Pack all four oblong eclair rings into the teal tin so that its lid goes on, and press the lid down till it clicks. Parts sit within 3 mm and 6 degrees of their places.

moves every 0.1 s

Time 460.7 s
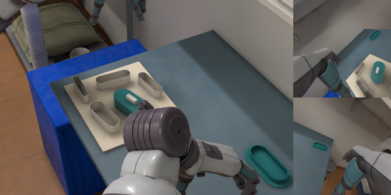C543 R531691386500600500598500521119t521486652i530630654m506630655e477683278 L477693541499600500402499481119t521513652i530370654m506370654e371711570

hold
B498497500
B493491500
B487483500
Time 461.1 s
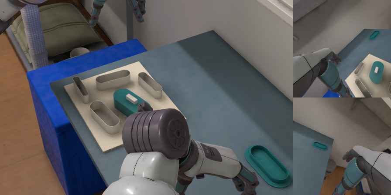C543 R530692385500600499598500521119t521486652i530630654m506630655e476683276 L476694539499600499402499481119t521513652i530370654m506370654e370711568

B483476500
B480472499
B480472499
B483476500
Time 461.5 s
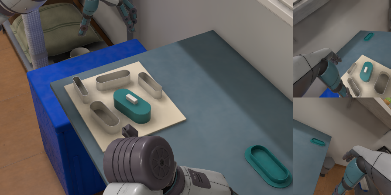C543 R524691369500600500598500520119t521486652i530630654m506630655e470683263 L470692524500600500402500481119t521513652i530370654m506370654e365711555

B488483500
B494492500
hold
hold
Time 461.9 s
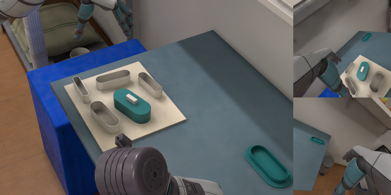C543 R522691366500600500598500520119t521486652i530630654m506630655e468683258 L469693521500600500402500481119t521513652i530370654m506370654e362711550

hold
hold
hold
hold
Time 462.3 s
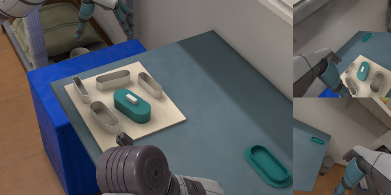C543 R522691366500600500598500520119t521486652i530630654m506630655e468683258 L469693521500600500402499481119t521513652i530370654m506370654e362711550

hold
L499504501t500499500i500501500m500501500e493496501
L498507500500499500500t500496501i500504501m500504500e485491503
L496509500500498500500t500493501i500507501m500508500e479488504
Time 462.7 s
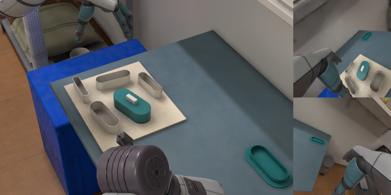C543 R522691367500600500598500520119t521486652i530630654m506630655e468683258 L468695521499600500402499480118t522511652i530373654m506372654e359709551

L495511500500498500500t500491501i500509501m500510500e478488503
L495515500500497500500t500490500i500510500m500511500e477491502
L495518500500497500500t500489500i500510500m500511500
L494520500500496499500t500489500i500510500m500511500
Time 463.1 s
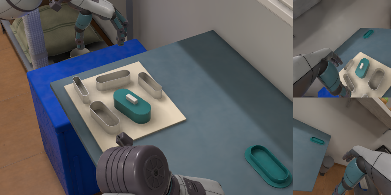C543 R522691367500600500598500520119t521486652i530630654m506630655e468683258 L466702521499600500403499476092t522498653i530386655m506386654e350706552

L492522500500496499500t500489500i500510500m500511500
L491525500500495500500t500489500i500511500m500511500
L490527501500495500500t500489500i500511500m500511500
L490527501500495500500t500489500i500511500m500511500
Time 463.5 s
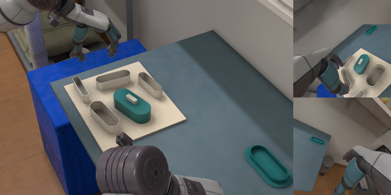C543 R522691366500600500598500520119t521486652i530630654m506630655e468683258 L462713522500600500405500469065t522485653i530400655m506400654e343713550

L489526501500495501500t500490500i500511500m500511500
L488525500500495501500t500491500i500511500m500511500
L486524500500495500500t500491500i500506500m500505500
L485522501501495500500t500493500i500506500m500505500
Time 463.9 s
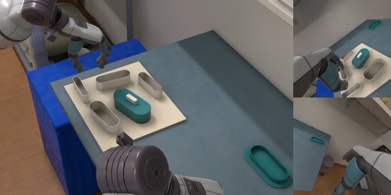C543 R522691367500600500598500520119t521486652i530630654m506630655e468683258 L456724522501600499408500461043t522474653i530411655m506411655e339727545

L484519501501495501500t500499499i500504499m500502499
L486516500500496501500t501490498i500511498m500506499
L488514500500497501500t500499500i500501500m500501500
L490512500501498501500t500495500i500503500m500501500
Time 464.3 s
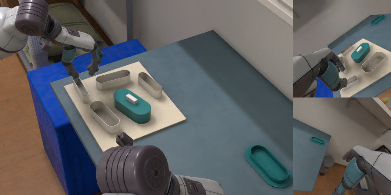C543 R522691367500600500598500520119t521486652i530630654m506630655e468683258 L450730522500600499410500457030t522468652i530419654m506415654e335737541

L492510500500498501500t499503501i500495501m500499501
L495509500500498500500
L496507500
L498504500
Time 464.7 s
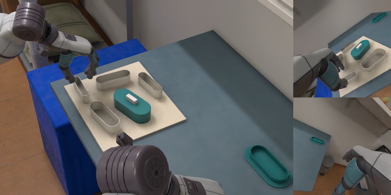C543 R522691367500600500598500520119t521486652i530630654m506630655e468683258 L448734522500600500411500454035t521470653i530414655m506414655e332742538

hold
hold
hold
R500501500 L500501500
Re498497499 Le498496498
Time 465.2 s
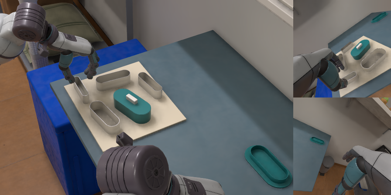C543 R522691367500600500598500520119t521486652i530630654m506630655e468683258 L448734522500600500411500454036t521470653i530414655m506414655e332742538

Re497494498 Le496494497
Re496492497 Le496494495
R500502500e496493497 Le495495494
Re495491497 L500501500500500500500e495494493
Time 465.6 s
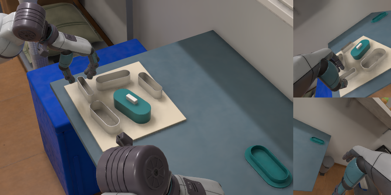C543 R522691367500600500598500520119t521486652i530630654m506630655e466680257 L448734522500600500411500454036t521470653i530414655m506414655e330739536

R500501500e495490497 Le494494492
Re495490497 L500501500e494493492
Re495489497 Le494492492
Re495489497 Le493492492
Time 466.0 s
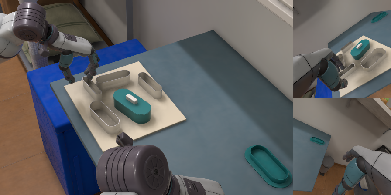C543 R522692367500600500598500520119t521486652i530630654m506630655e464675256 L448734522500600500411500455036t521470653i530414655m506414655e327736533

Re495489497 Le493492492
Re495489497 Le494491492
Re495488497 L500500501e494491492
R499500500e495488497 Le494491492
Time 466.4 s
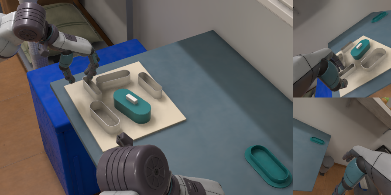C543 R523692367500600500598500520119t521486652i530630654m506630655e462670255 L448734522500600500411499454036t521470653i530414655m506414655e324733530

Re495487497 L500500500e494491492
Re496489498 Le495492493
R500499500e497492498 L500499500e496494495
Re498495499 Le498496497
